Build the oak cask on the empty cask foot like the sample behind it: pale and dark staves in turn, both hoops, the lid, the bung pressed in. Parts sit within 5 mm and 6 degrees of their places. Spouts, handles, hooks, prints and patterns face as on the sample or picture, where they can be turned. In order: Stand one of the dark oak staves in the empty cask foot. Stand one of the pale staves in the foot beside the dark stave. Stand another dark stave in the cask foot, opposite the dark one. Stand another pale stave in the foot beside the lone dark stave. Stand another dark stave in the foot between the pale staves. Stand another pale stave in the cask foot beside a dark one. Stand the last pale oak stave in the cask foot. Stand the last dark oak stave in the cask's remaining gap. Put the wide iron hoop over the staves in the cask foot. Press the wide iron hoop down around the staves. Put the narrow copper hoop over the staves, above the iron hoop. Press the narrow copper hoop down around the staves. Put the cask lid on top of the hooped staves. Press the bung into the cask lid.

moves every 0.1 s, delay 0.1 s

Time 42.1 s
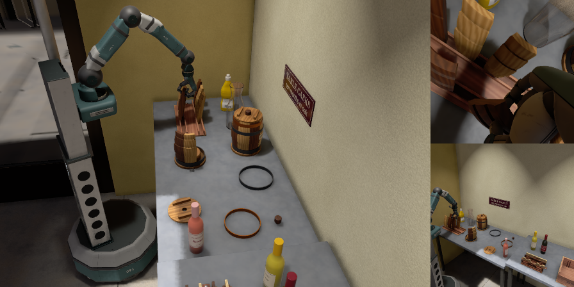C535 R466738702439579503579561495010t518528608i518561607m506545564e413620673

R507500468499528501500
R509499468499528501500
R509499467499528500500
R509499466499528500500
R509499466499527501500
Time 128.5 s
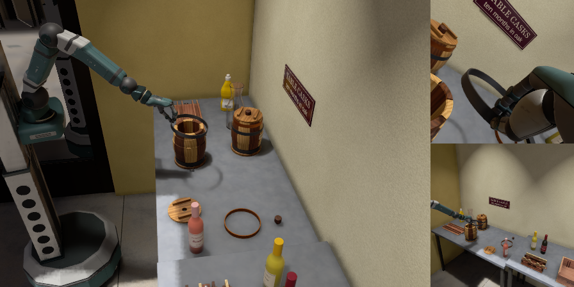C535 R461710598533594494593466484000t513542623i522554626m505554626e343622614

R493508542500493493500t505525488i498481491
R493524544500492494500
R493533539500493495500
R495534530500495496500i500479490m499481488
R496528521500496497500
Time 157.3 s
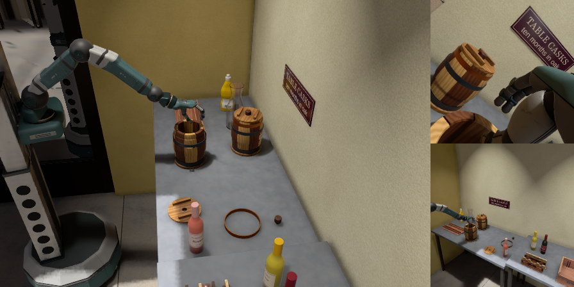C535 R489729627539592500592461501040t515519624i524574625m507574625e368641622

R511526502
R502530501
R500531500
R500530500
R500527500
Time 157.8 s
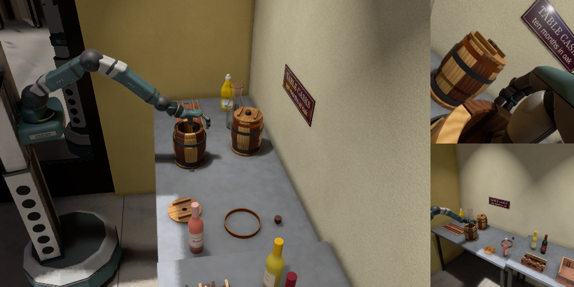C535 R494743628539592500592461501040t515519624i524574625m507574625e376652622

R498520500
R496513500
R496506499
R495503499
hold
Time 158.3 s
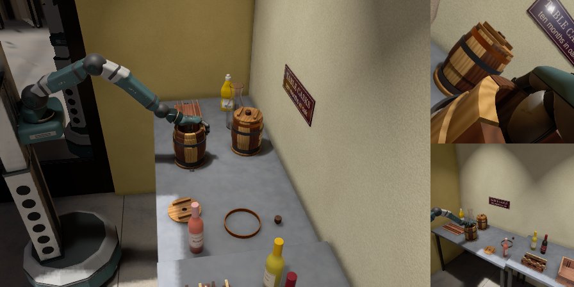C535 R493751627540592500592460501041t515519624i524575625m507575625e379657622

R499500499
R502495500
R504487500i500498500m499498500
R504476501
R502468500
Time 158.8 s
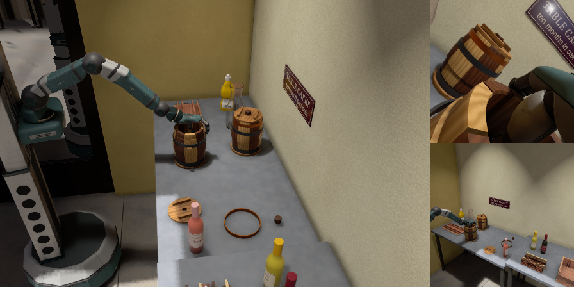C535 R493748627539592500592461501040t515519624i524574625m506574625e378656622

R501462500
R498460500i500501500m501501500
R483469498
R464481497500501499500
R451490495500501498500
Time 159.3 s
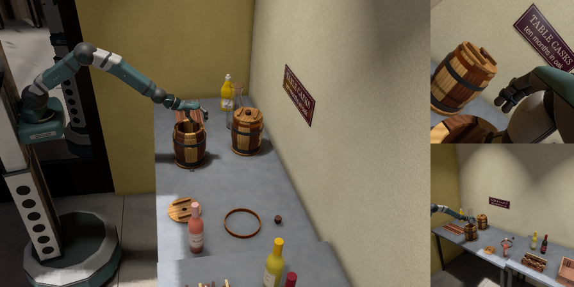C535 R489730627540592500592460501040t515519624i524574625m507575625e371645622

R446495495500501498500
R446498495500501498500
R449499495
R459499496500501499500
R471499497
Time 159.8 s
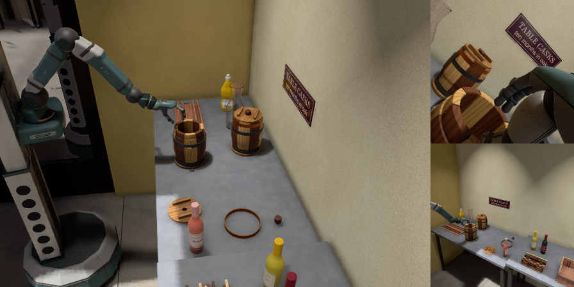C535 R462728624544590500590456500041t515519624i524575625m507575625e355629621

R485501498
hold
hold
hold
R502496500500500505500t500505500i500495500m500495500
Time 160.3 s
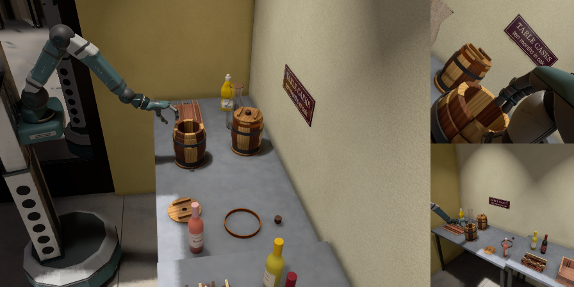C535 R457728624544590500590456499041t515519624i524575625m507575625e351626621

R504493501500500511500i500491500
R506496503500500517500i500496500m500495500
R507502504500499520500t500504500i500496500m500495500
R505503503500500514500i500497500m500495500
R502501501t500504500
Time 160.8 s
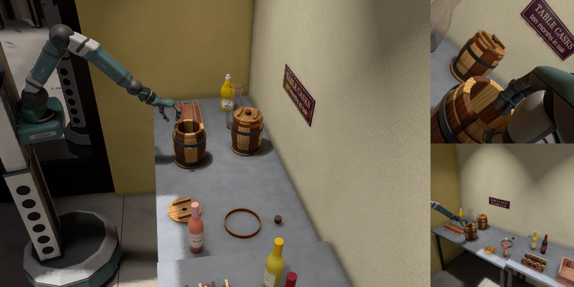C535 R459727625521598500598479500028t515525624i524568625m507568625e351626621

Ri500499500
Rt501511497i499495499m499495498
Rt500503500i500499500m500498500 B501500499
R500500500500500500500t499499500i500501500m500501500 B505500492
R500500500m500503501 B512500480
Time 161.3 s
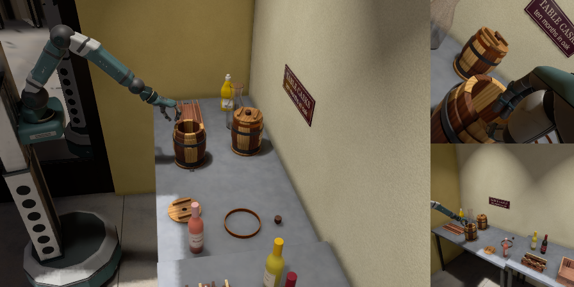C535 R459727625519598500598481500016t516532623i523563625m506563625e352626621

R501501499t499497501 B521499465
B530499452
B537498442
R501501499 B542498433
B544497427
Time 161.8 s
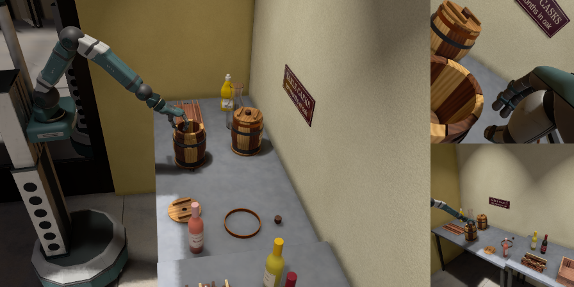C535 R471727600519598497597481483022t515528625i524566625m506565625e363626616

B545497426
B544497428
B541497433
B536498440
B530498452
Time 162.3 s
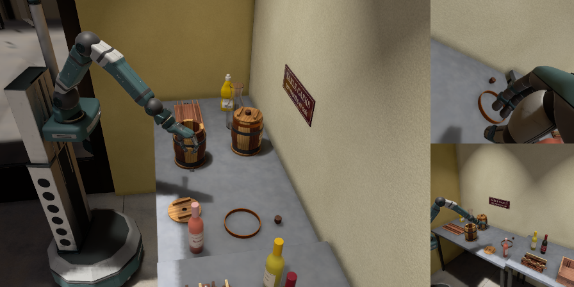C535 R483728558517598492589481459022t515528625i524566625m506565625e383626601

R499499500 B522499465
R499499501 B513499479
hold
R499498502
hold
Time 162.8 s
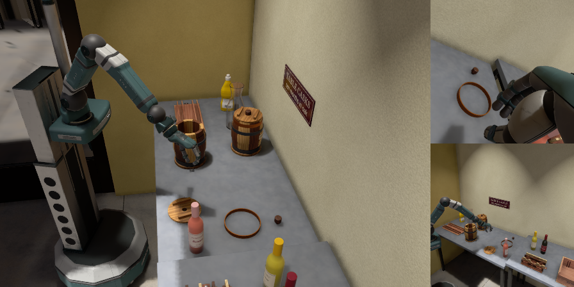C535 R486728544516598491585481451022t515528625i524566625m506565625e391626594

R500500500
hold
hold
hold
hold
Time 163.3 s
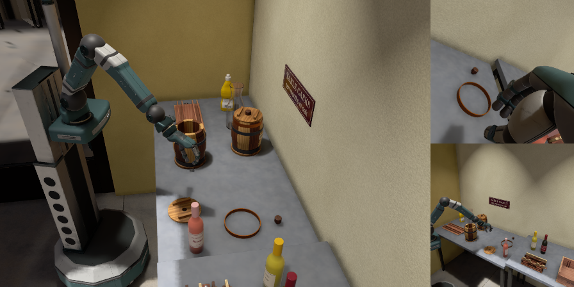C535 R485727544517598491585481451022t515528625i524566625m506565625e390626594

hold
R505502497 B500500500
R511507493
R519517488
R524528485
R529536482
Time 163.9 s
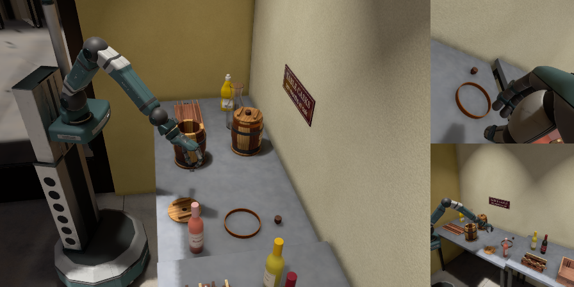C535 R489731541516598491585481451022t515528625i524566625m506565625e394630592

R532540481
R533543479
R534544479
R534544479
R533543480
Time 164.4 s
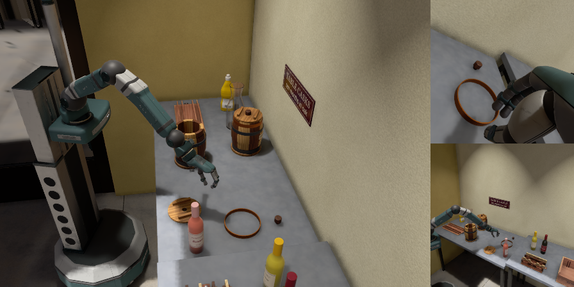C535 R506751531516598491585482451022t515528625i524566625m506565625e411651582

R529539482
R525533484
R519524487
R514517491
R507509495
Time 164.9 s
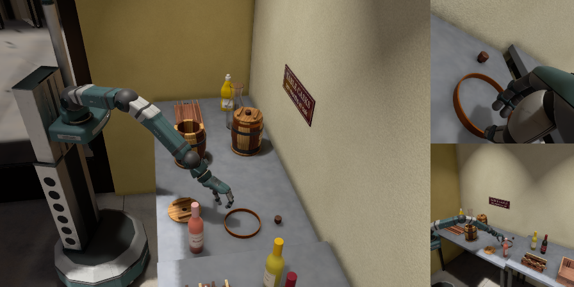C535 R520770523516598491585482451022t515528625i524566625m506565625e420678576

hold
R500499500
hold
hold
hold
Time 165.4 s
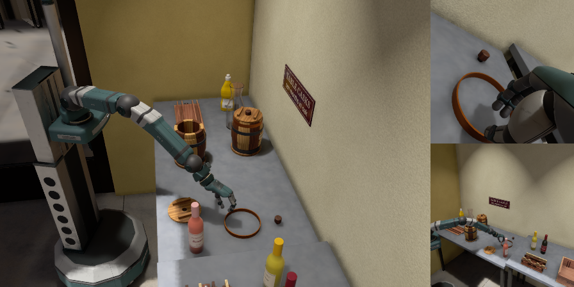C535 R522772522516598490585481451022t515528625i524566625m506565625e421682576

R501508501
R501516501
R501521501
R500521501t500505499i500496500m500496500
R500520501
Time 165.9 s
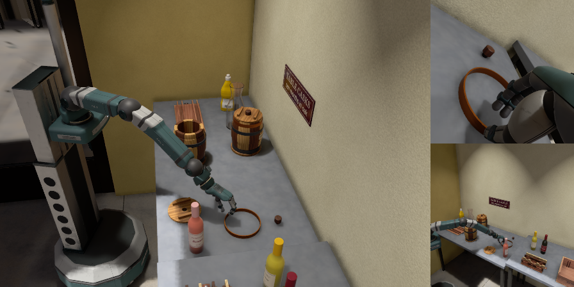C535 R522779522516598491585481451022t515528625i524566625m506565625e422687576

R500517500t500504500i500496500m500496500
R500510500t500503500i500500499m500499500
R500505500t501511497i499496499m500496498
Rt500503499i500499500m500498499
R500500500t501507497i500496499m500495498
